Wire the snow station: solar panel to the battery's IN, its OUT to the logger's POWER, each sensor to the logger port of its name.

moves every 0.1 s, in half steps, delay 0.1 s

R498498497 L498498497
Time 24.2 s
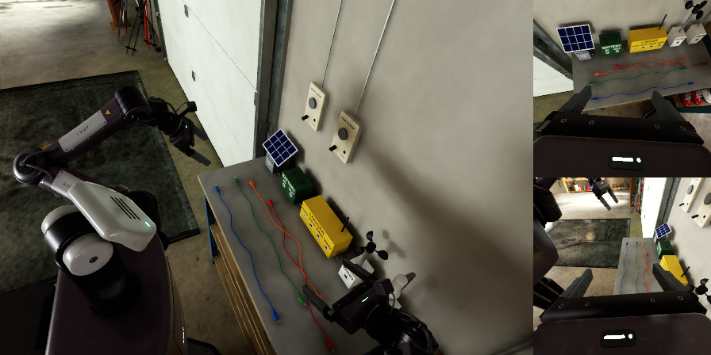C547 R550663329450540577583498555110e539658217 L468672438561577516520504402110e370649387

B500502500
B500507501
B501514503
B501521504
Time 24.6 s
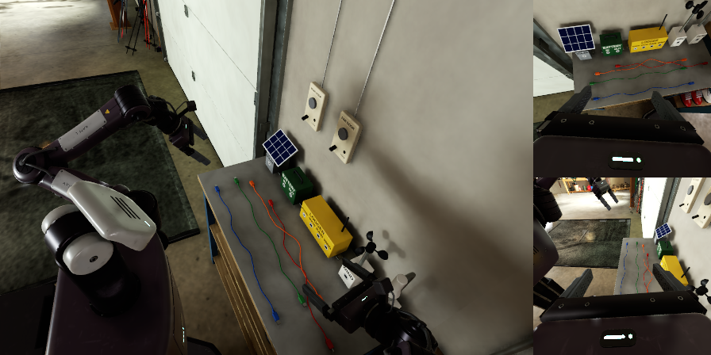C547 R549663331450540577583498556110e539658220 L466672440561577516521504402110e368649390

B501527505
B501533506
B502539507
B502544508
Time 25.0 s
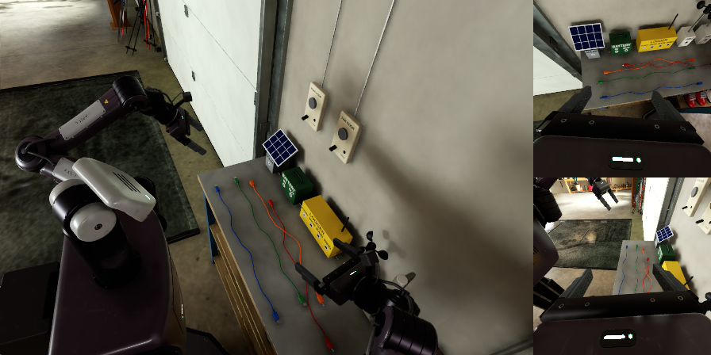C547 R545663345449540576582498557110e537658231 L461672453561577517522504403110e365649398

B502548509
B502551509
B502555510
B502558511
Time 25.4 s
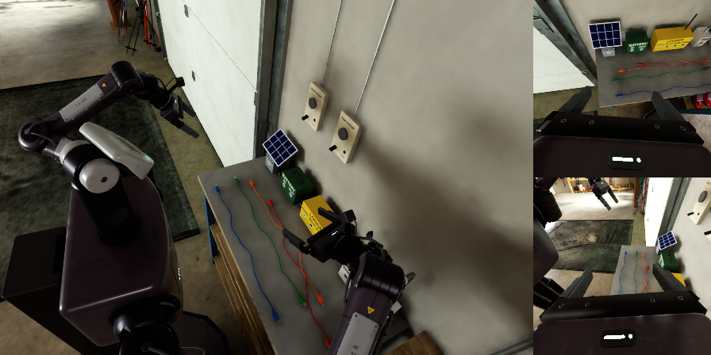C547 R538663369446540574581498559110e534658254 L451672474560577519525504403110e357649416

B502560511
B502560511
B502561511
B503560511
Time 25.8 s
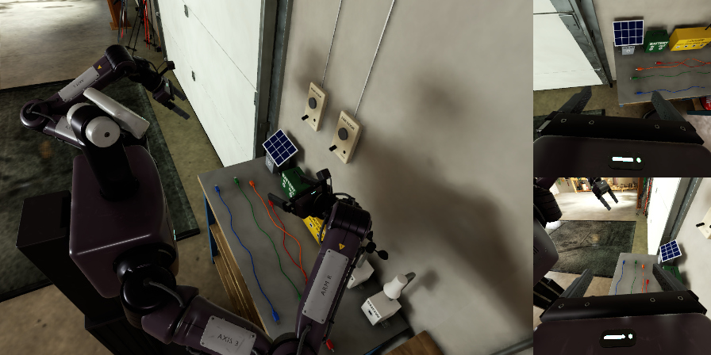C547 R529663398444540572578498562110e528658282 L438672501560577520528504404110e346649439

B503559510
B502557510
B502554510
B502550510
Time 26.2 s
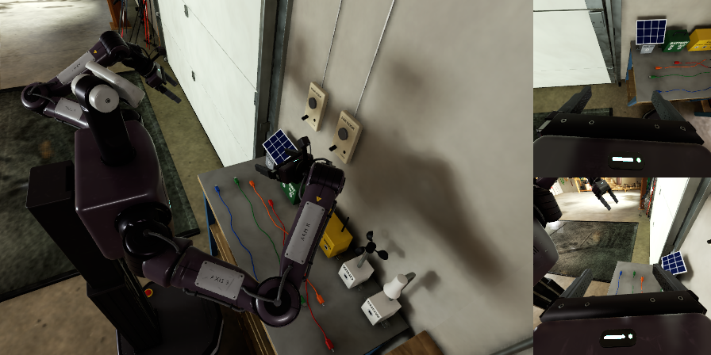C547 R518663426442540571576498564110e521658310 L424672526559577522531504405110e334649461

B502546509
B502542507
R501500494 B502537506
B501531506
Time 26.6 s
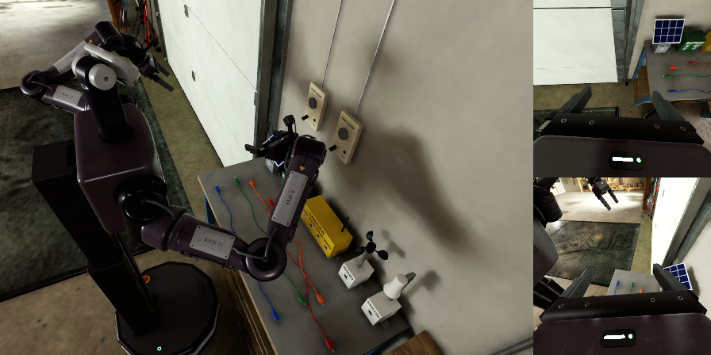C547 R509663450440540569575498567110e514658337 L412672547559577524534504406110e323649482

B501524505
B501517503
B500511502
hold
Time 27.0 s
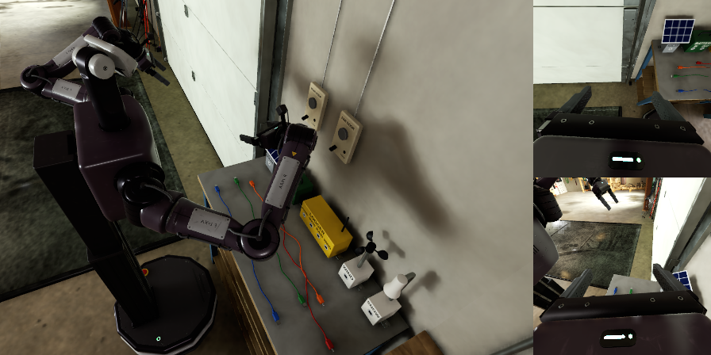C547 R505663458439540568574498567110e512658345 L407672554558577525535504406110e319649488

hold
hold
hold
hold
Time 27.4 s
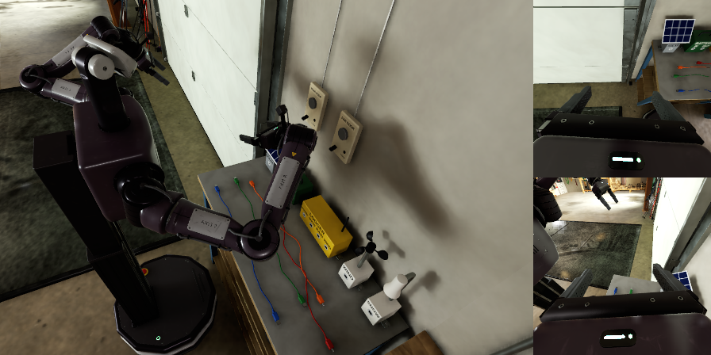C547 R505663458439540568574498567110e512658346 L407672554558577525535504406110e318649488

hold
hold
hold
hold
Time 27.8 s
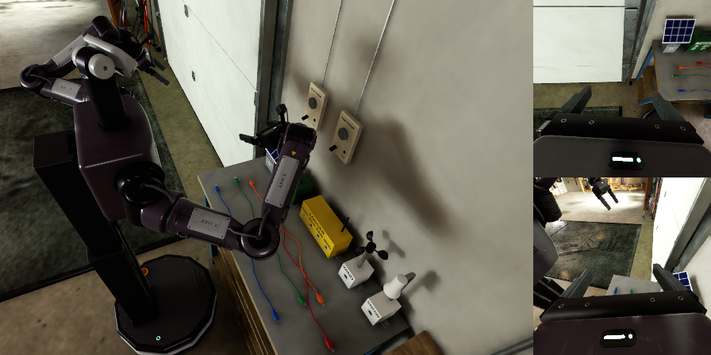C547 R505663459439540568574498567110e512658346 L407672554558577525535504406110e318649489

R508522494499504498460
R515548494497506500460
R521568492496508498460
R526578491495510496500
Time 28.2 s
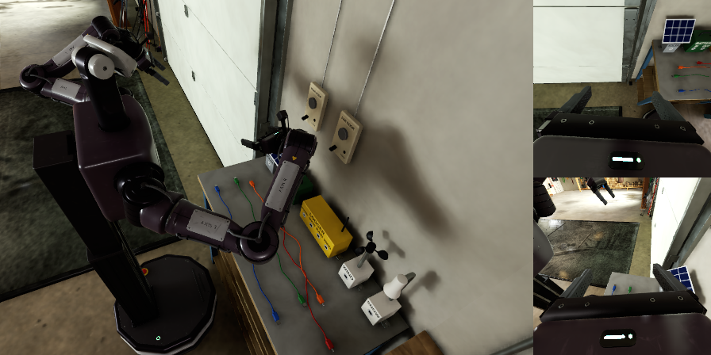C547 R508670458441542569576498565110e511660345 L407672554558577525535504406110e318649489

R527588490493512498500
R530592490493514498460
R532596489495514496460
R532596489495512496467
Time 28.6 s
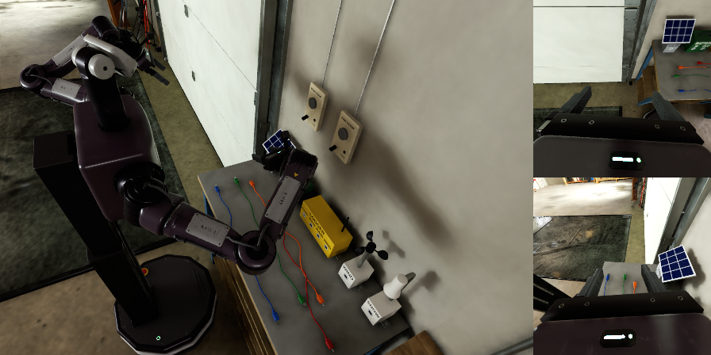C547 R515693456450547573582500557054e509667341 L407672554558577525535504406110e318649489

R532596489493512498500
R530596490493514498500
R530594490495514496500
R532594489494514495500
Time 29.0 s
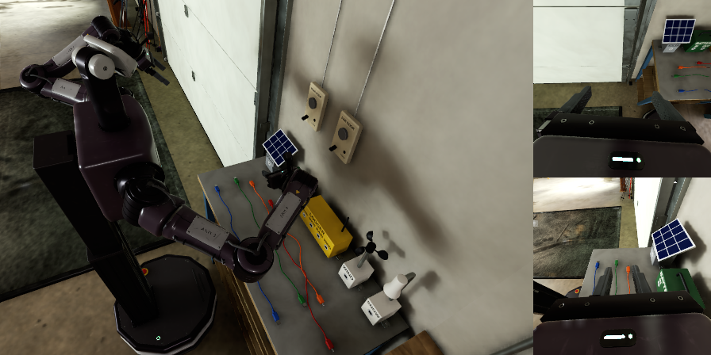C547 R521712455457550575587500550035e508671340 L407672554558577525535504406110e318649489

R529594492492512496500
R526596496493512498500
R523598501495514496500
R515596507495514496500
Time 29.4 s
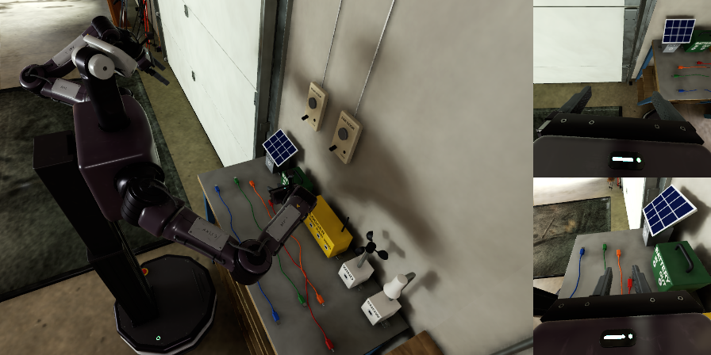C547 R528733454465555576591501541035e506677341 L407672554558577525535504406110e318649489

R505586511495512496500
R501574514496508498500
R498560514497504500500
R497546512
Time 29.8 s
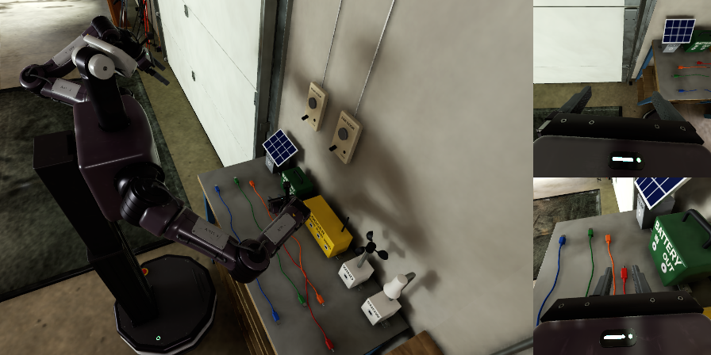C547 R529752457472558576594500535035e505684346 L407672554558577525535504406110e318649489

R496524505
hold
hold
R498498497
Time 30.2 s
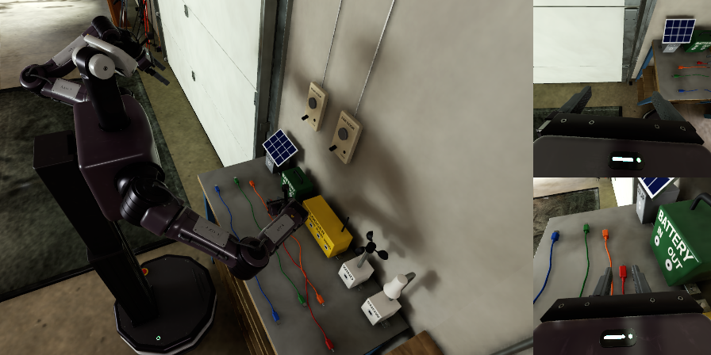C547 R529756459472558576594500534035e505686349 L407672554558577525535504406110e318649489

hold
R498498497
R498496497
hold
hold
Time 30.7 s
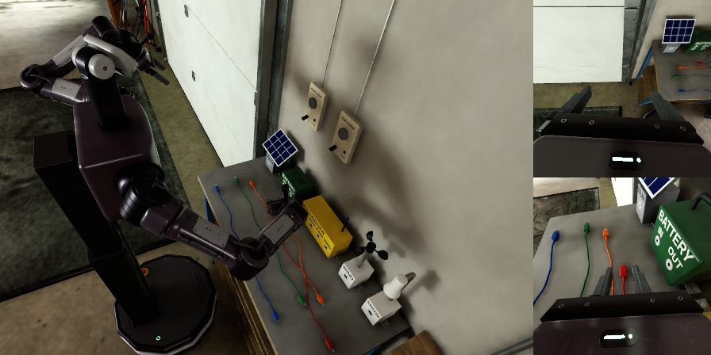C547 R529756458472558576594500534035e505686349 L407672554558577525535504406110e318649489

hold
R496510505500502500500
R495522511
R495526514500502497500
R497524512500502497500
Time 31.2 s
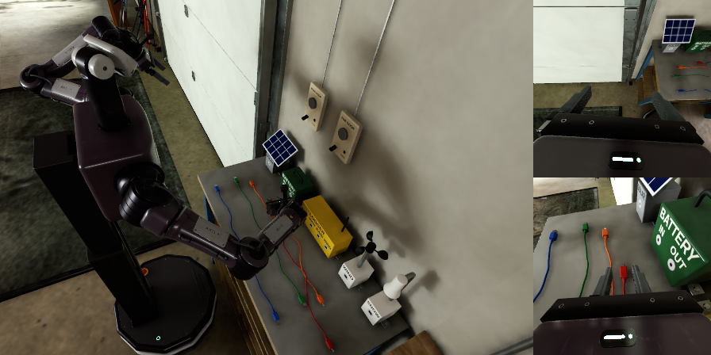C547 R528758460473559576594501533035e505687350 L407672554558577525535504406110e318649489

R495520511
R498518507
R496514505
R497510502
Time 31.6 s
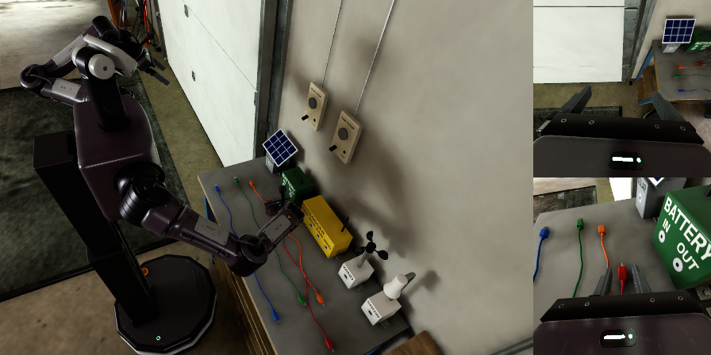C547 R528764463474559577594499533035e504690354 L407672554558577525535504406110e318649489

hold
hold
R498500497500500500464
hold
hold
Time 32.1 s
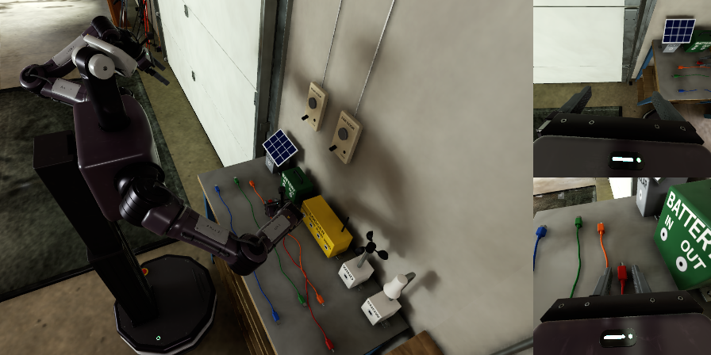C547 R527765463474559577595499533035e504690354 L407672554558577525535504406110e318649489

hold
hold
hold
R500498497500502500500
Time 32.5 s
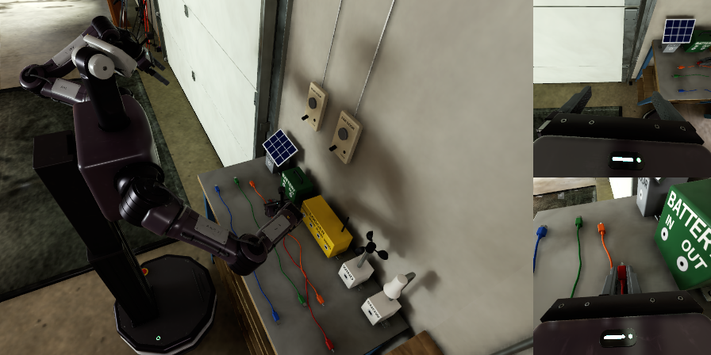C547 R527765463474559577595500533015e504690354 L407672554558577525535504406110e318649489

R499488496500508500500
R498478497500514500500
R499476496502520499500
R502482496502528499500
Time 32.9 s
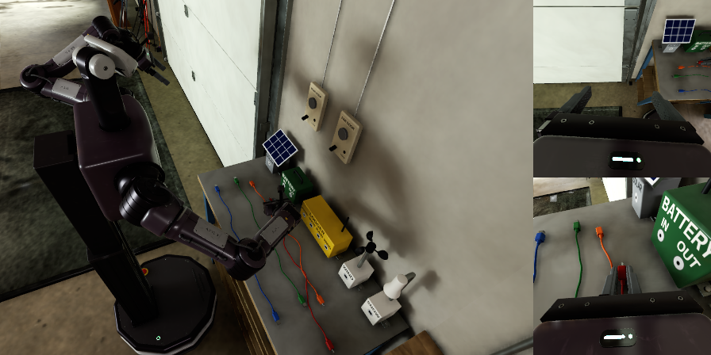C547 R527762463480559578597500525015e503691351 L407672554558577525535504406110e318649489

R505484496502534499500
R505484496500536500500
R504486495501536502500
R505486496503538500500
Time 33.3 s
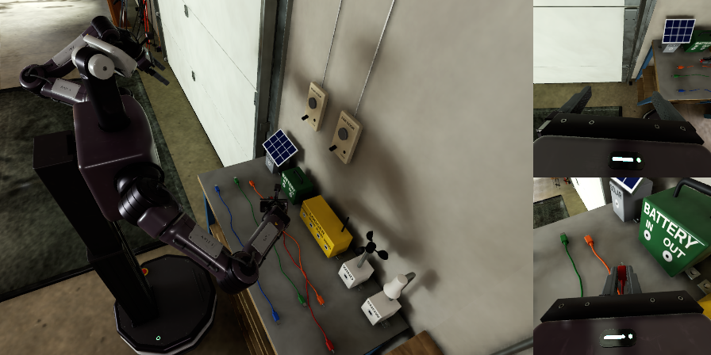C547 R528759462500559581600500500015e499693342 L407672554558577525535504406110e318649489

R505484496502538499500
R504484495500536500500
R505484496500536500500
R506488498500538500500
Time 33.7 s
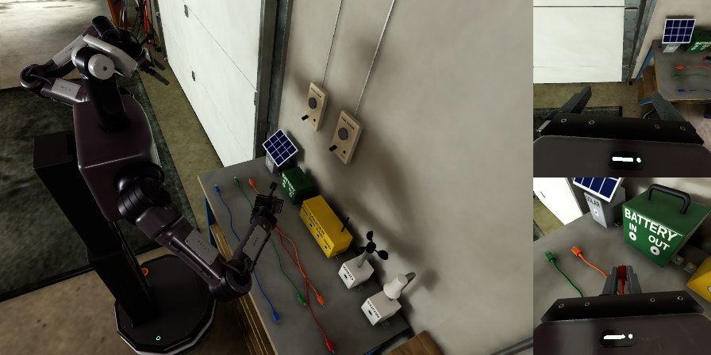C547 R529756462523559578596500472015e494695337 L407672554558577525535504406110e318649489

R509492499500538500500
R511496502502536499500
R514502502502536499500
R514506502500538500500
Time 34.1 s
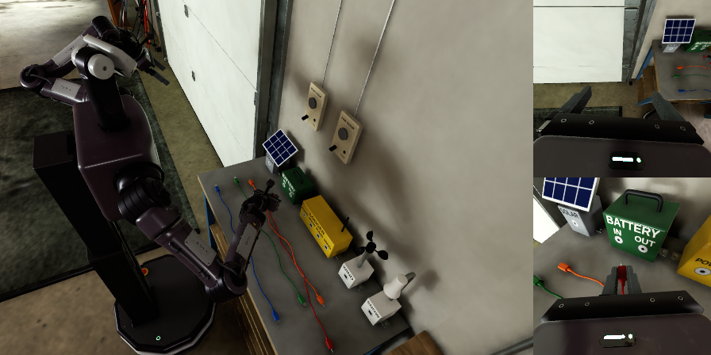C547 R532755462546558567582500443015e491701339 L407672554558577525535504406110e318649489

R513506501500538500500
R514504499499538498500
R516502498499536498500
R514502499500536500500
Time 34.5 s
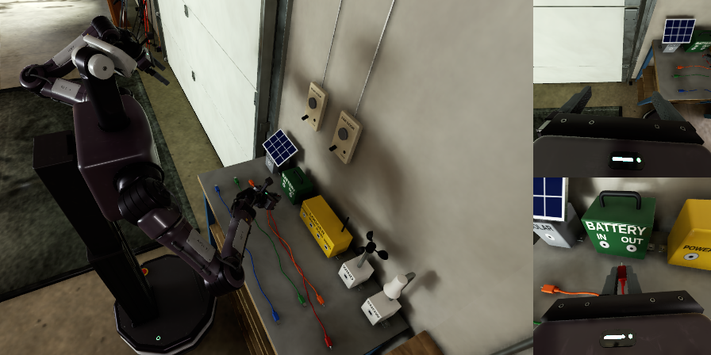C547 R535756463562559553565500424015e490705345 L407672554558577525535504406110e318649489

R513502498500532500500
R512500499500526500500
R516498501502518499500
R518498504502512499500
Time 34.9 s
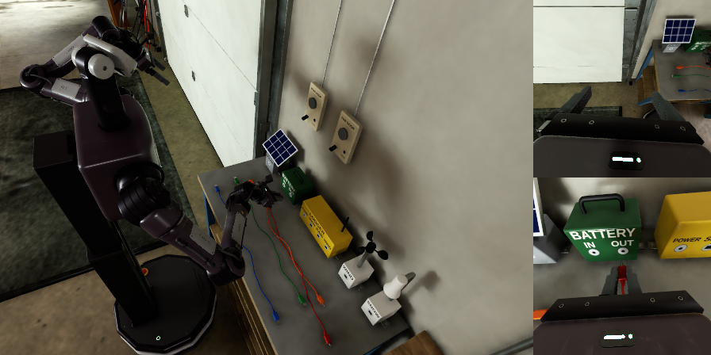C547 R538757463572559538547500412015e490708354 L407672554558577525535504406110e318649489

R512498503500506500500
hold
hold
hold
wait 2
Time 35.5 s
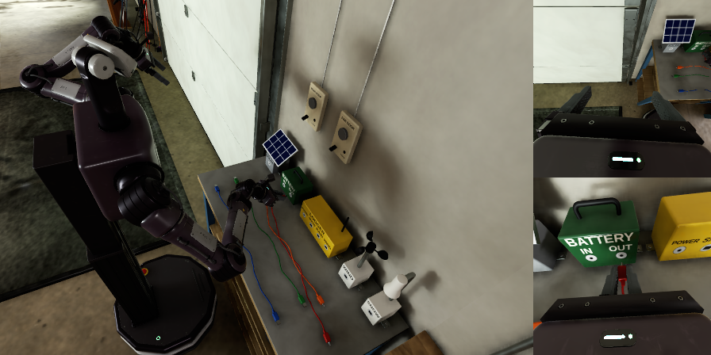C547 R541757464573559535543500410015e490709357 L407672554558577525535504406110e318649489

R506500501
R512500503
R516498505502498499500
R516498505
R512498503
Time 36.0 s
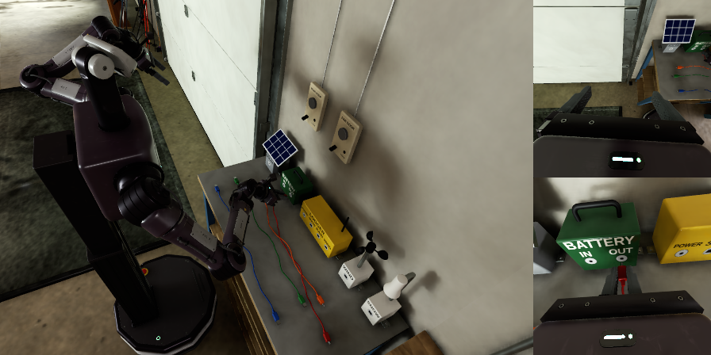C547 R543757465573558536544500410015e490709358 L407672554558577525535504406110e318649489

R510498503
R510498503
R510498503500500500500
hold
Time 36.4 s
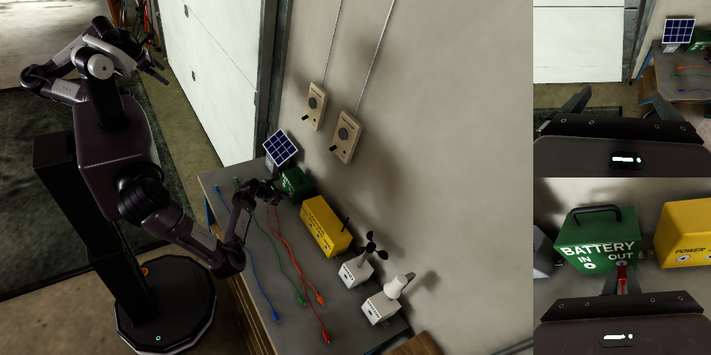C547 R545757466573558536544500410015e490709359 L407672554558577525535504406110e318649489

hold
R514500505
R518500507
R521500509
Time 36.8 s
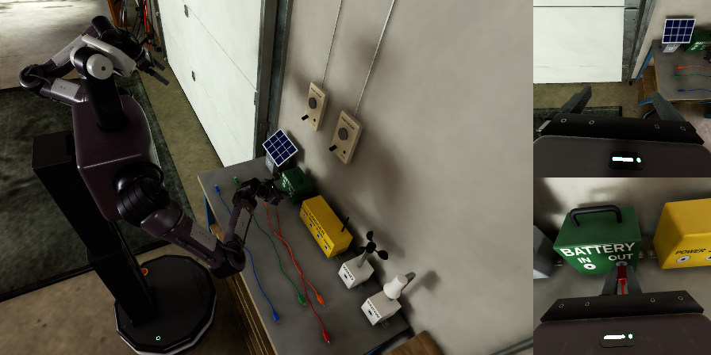C547 R546757466573559535544500410015e490709360 L407672554558577525535504406110e318649489

R525500511
R531500512
R528500512
R528500512
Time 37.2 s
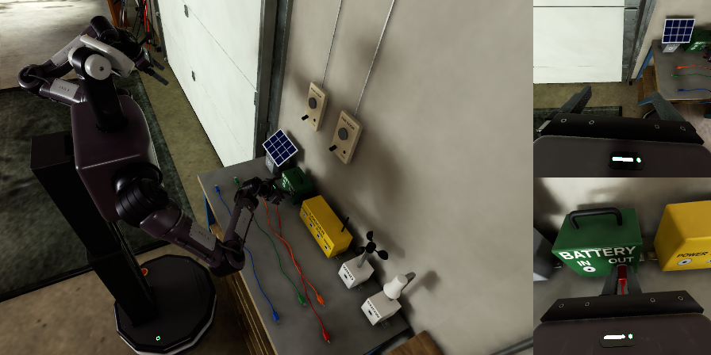C547 R547757467573559535544499410015e490709361 L406672554558577525535504406110e318649489

hold
hold
R512500503e497504500
R498500497503500498515
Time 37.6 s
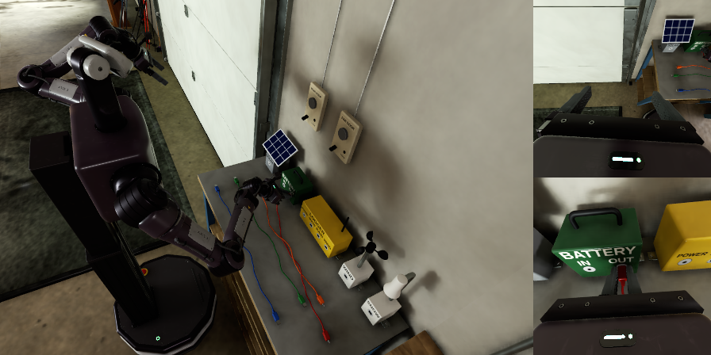C547 R547757467572559535544499410015e490709361 L406672553559577525535504406110e318649489

R495500496
hold
hold
hold
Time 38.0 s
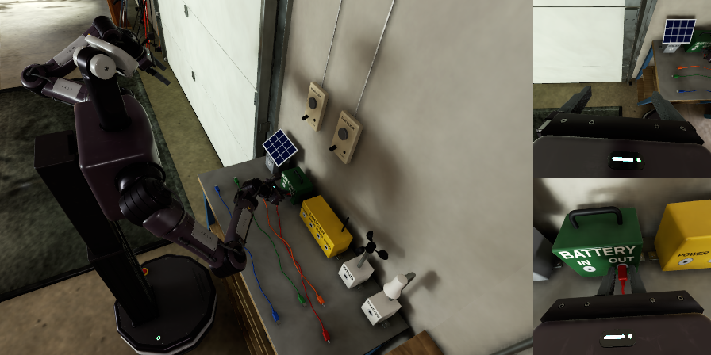C547 R547757467573559536544500410030e490710360 L408672555558578525535504406110e318649489

R498496497
R496494495
R485482489500504500500
R469466478500508500500
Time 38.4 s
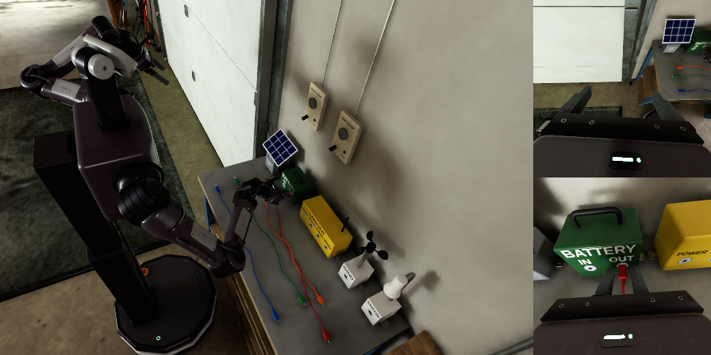C547 R546756467573558536544500410030e490710360 L407672554558577525535504406110e318649489

R462450458500516500500
R464448437500524500506
R480460415500530500500
R500476398500534500500
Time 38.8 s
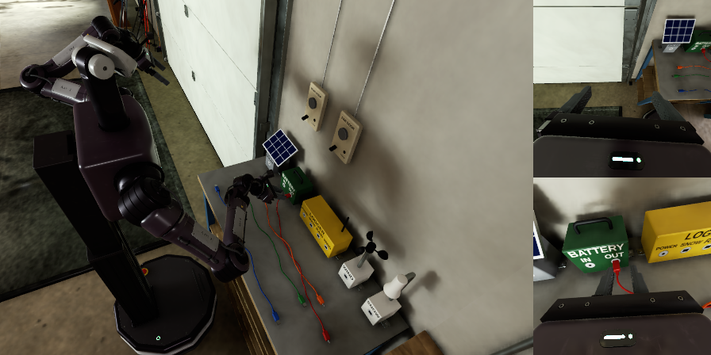C547 R538746456577558525531500405030e495703353 L407672554558577525535504406110e318649489

R517490391500536500500
R529500390500538500500
R533504389499538498500
R532504390499536498500
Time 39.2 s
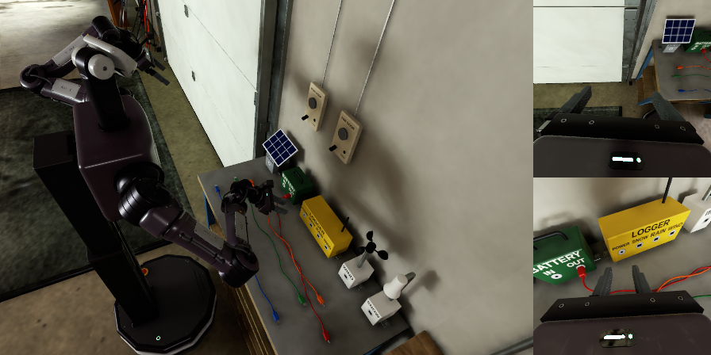C547 R542744436581558507508500400036e499695348 L407672554558577525535504406110e318649489

R530504392500536500500
R529504390500536500500e494486468
R529506390500536500500e490490470
R530504392500534500500e487494465
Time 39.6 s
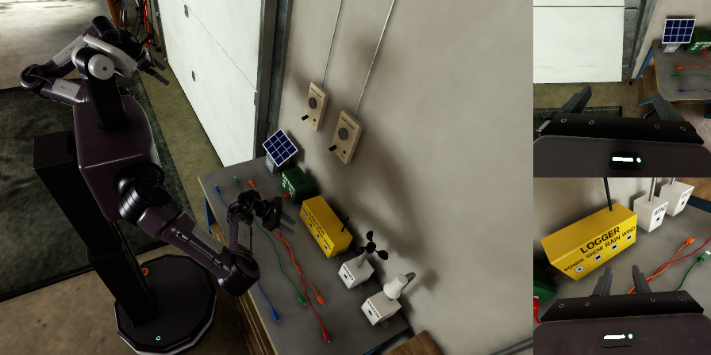C547 R549746412580558484481500402036e500690339 L407672554558577525535504406110e318649489

R528504393499534498500
R528506393499536498500
R527504391500536500500
R524504394500534500500
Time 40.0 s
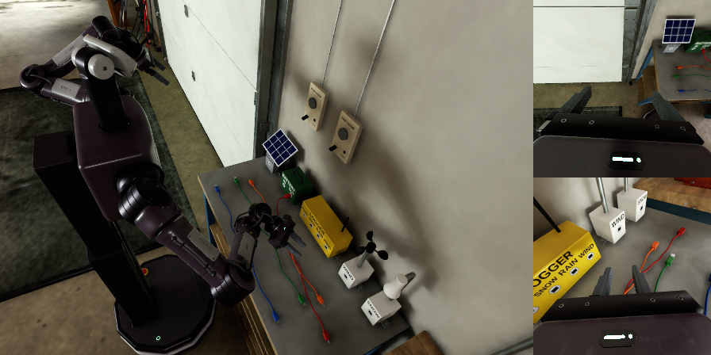C547 R556747389573558464455500411036e496689332 L407672554558577525535504406110e318649489

R525504395500534500500
R527504394500536500500
R525506395499536498500e482518496
R523506396499534498500e485520503
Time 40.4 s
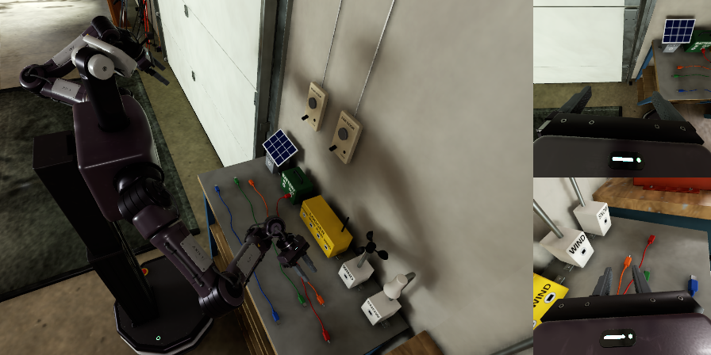C547 R563748362559558443431500428036e488694326 L407672554558577525535504406110e318649489

R525506398500534500500
R524510401500534500500
R521518410499530498500
R518526423499526498500
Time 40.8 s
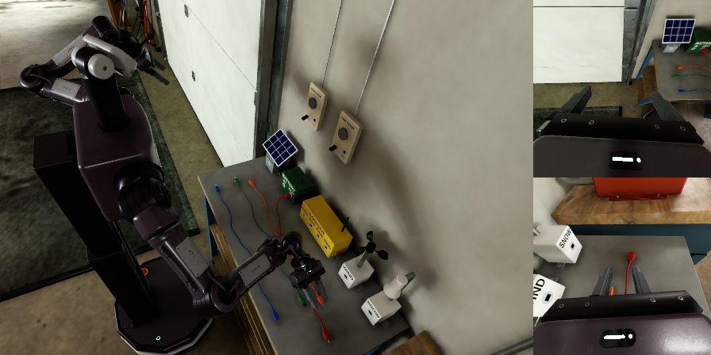C547 R568750343544558432416500446036e485698328 L407672554558577525535504406110e318648489

R516530444500520500500
R511530465500512500500
R505518484500506500500
hold
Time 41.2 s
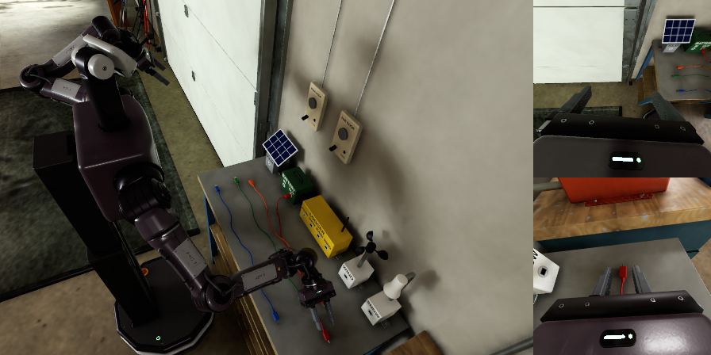C547 R571757329532558425408500461036e483706334 L407672554558577525535504406110e318649489

hold
hold
hold
hold
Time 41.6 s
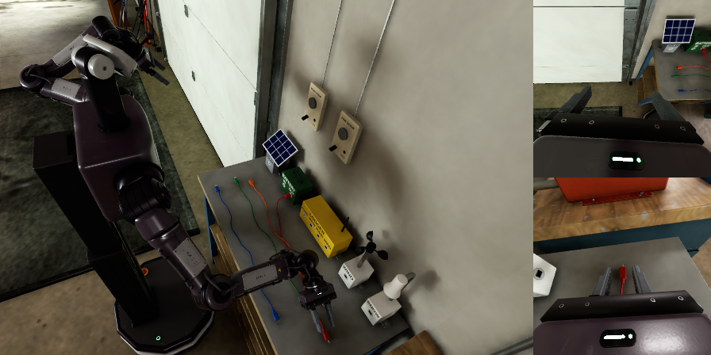C547 R572757329532558425408500461036e483706334 L407672554558577525535504406110e318649489

hold
R500500503
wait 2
R499498498
hold
R500504493
